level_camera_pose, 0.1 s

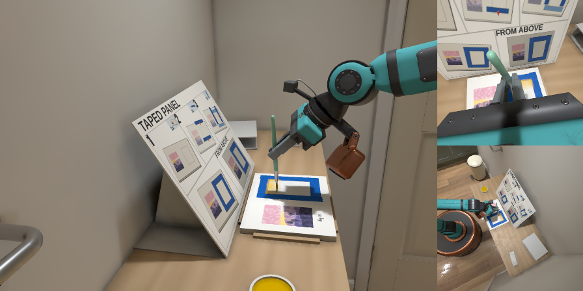R 114 282 679, -65 71 26, 23 -15 96, 10. Camera 409, -2 36 93, 100 6 0
R528571420435571526523485596010

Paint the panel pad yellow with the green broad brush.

R531570420433570526523486596000
